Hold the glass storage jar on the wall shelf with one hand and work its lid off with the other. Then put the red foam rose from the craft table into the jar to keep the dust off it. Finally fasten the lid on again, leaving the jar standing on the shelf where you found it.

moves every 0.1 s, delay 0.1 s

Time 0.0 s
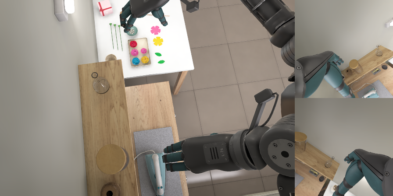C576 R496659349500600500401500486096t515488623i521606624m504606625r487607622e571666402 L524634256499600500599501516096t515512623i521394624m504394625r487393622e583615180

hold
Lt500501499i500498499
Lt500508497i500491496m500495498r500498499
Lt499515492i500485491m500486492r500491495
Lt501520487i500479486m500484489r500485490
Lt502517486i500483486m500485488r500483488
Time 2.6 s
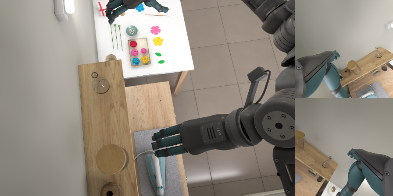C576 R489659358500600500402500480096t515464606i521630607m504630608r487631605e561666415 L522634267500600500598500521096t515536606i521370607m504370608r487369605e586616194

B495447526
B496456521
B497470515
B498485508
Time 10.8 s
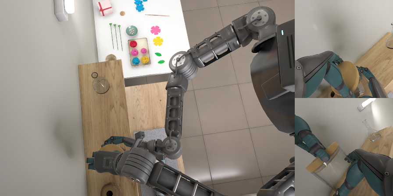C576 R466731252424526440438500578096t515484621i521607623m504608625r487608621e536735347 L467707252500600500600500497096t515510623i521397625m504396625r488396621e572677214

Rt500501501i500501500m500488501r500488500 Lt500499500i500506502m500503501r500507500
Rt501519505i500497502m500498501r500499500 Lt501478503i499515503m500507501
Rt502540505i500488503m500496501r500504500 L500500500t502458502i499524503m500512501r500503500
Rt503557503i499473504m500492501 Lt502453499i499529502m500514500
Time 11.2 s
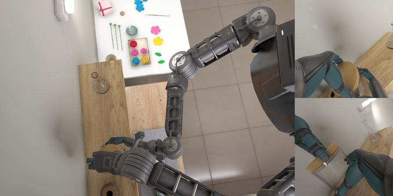C576 R466731252424526440438500578096t514483621i521607624m504601626r487601621e536735347 L467707252500600500600500497095t515509623i521400625m504399625r488403621e572677215

Rt503552501i499471504m500488500r500493501 Lt502454499i499532501m500521499r500509501
Rt502544500i499471504m500484500r500488502 Lt502450500i499536499
Lm501521499
Lt502448500i499534499
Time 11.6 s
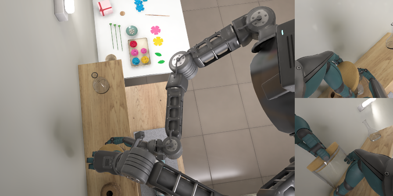C576 R466731252424526440438500578094t514493624i521603624m504601626r487602621e536735347 L467707252500600501600500497093t515509624i521401625m503400625r487405622e572677215

hold
L501499499
R499501501499500499500 L501496499
L500493499
L500490500
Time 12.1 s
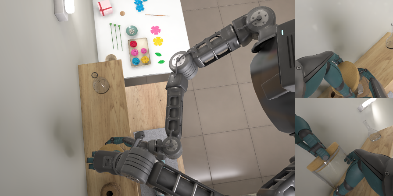C576 R466731252424526440438499578094t514493624i521603624m504601626r487602621e536735347 L467706252501600500600499497094t516509624i521401625m504400625r487405622e572677215

L500487500
R500501500 L500485500
L500485500t500447499m501519499
L500487500
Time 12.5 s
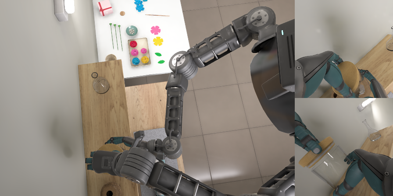C576 R466731252424526440438500578094t515493624i521603624m504601626r487601622e536735347 L467701252500600500600500497094t516510624i521401625m504400625r487405622e572674216

L500492500
L500497500
hold
hold
Rt499522503i500487503m500493501r500495501 L507497501
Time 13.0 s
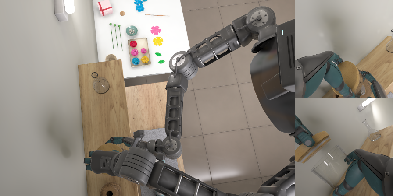C576 R466731252424526440438500578094t516493624i521603624m504601626r487601622e536735347 L467698252500600501600500497093t516509624i521401625m504400625r487405622e572673217

R501500501t499500500i500500501m500500501r500501500 L515494502
R502500502t500498500i500502500m500502500r500502500 L527490503t499448499r501506500
R504498503t500497500i500502500m500504500r500504500 L537488504
R510496508t501495499i500505497m500511496r500510497 L546486503500498500500e527487472
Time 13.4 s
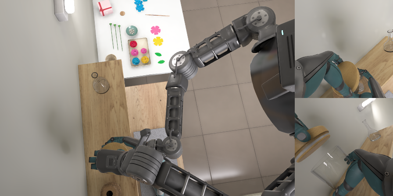C576 R466731253424526440438500578096t515488623i521607624m504602626r487602622e536735348 L473696253500600500600500497093t516509624i521401625m504400625r487405622e576672213

R518493514t501487493i500515491m500515492r500512494 L550488502500495499500
R527491521t498487492i500512492r500511494 L553491501500493499500
R533489526t497492494i500507495r500508495e498508525 L553494499500491499500
R537488529t500499498i500500499e498506526 L550495498500491499500
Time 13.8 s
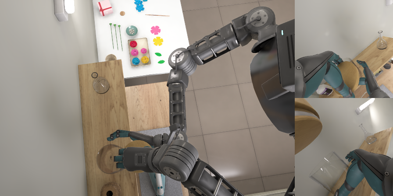C576 R473728259425526440438500578096t516477618i521618617m504616620r487614617e535738353 L493691254500600500600500503093t515509624i521401625m504400625r488405621e588667201

R538489531t501501500e499507525 L545495498500492499500
R536495534501500499500m500501500e506516524 L534497498500493499500
R533504536502501497500e517529522 L522498498500495499500
R525516539503502494500e529539521 L510499499
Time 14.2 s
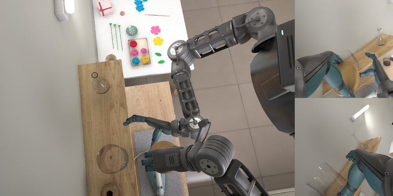C576 R489724272425527440437500578096t515476616i521618616m504618618r487619614e535743365 L512689253500600500599500515093t515509624i521401625m504400625r488405621e598665194

R518527539504502493500e537543522
R513533539505502492500e542542524
R511536539505502491500e538533526
R510537538505502491500
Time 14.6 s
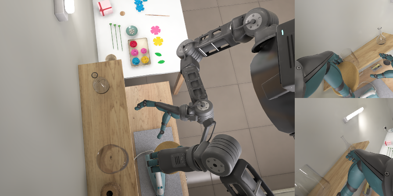C576 R498734288427537443439502579096t515476616i521618616m504619618r487619614e549759374 L514689253500600500599500517093t515509624i521401625m504400625r488405621e600665193

R509536538505502492500
R509536538505503492500
R510537538505503491500e518502537
R510537537506502491500
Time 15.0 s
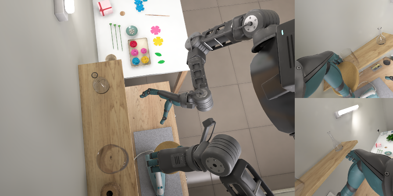C576 R502750305431550448442503581096t515476616i521618616m504619618r487619614e560766389 L514689253500600500599500517093t515509624i521401625m504400625r488405621e600665193

R509537537506502491500
R510537537505502491500
R510536538505502491500e518492537
R509537538505502491500e516489536
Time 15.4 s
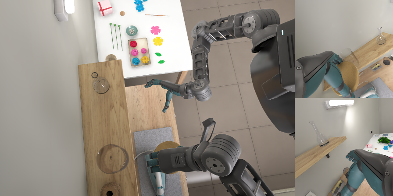C576 R506767321437563455445504583096t515476616i521618616m504619618r487619614e568765405 L514689253500600500599499517093t515509624i521401625m504400625r488405621e600665193

R509537538505502491500e516487534
R510537537505502490500e517486531
R509536537506502491500e515484529
R508535535506502492500e513484526
